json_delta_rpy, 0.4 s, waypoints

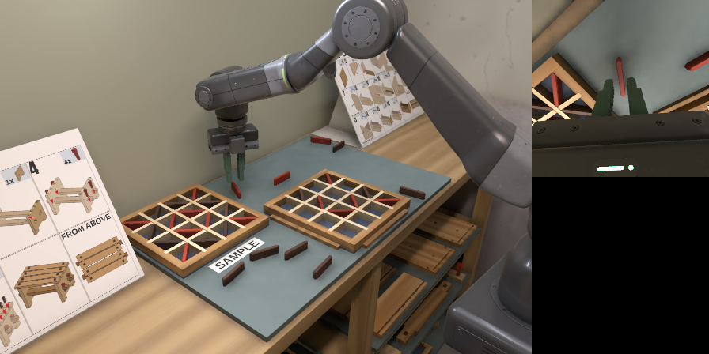R 720 149 60, 0 0 -100, -40 -92 0, 18. Base. Camera -85 767 575, 66 -59 -46, -67 -74 -1

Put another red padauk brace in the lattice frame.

{"arm": {"position": {"x": -2.6, "y": -0.8, "z": -31.8}, "rotation": {"roll": 0.0, "pitch": 0.1, "yaw": 2.0}}}
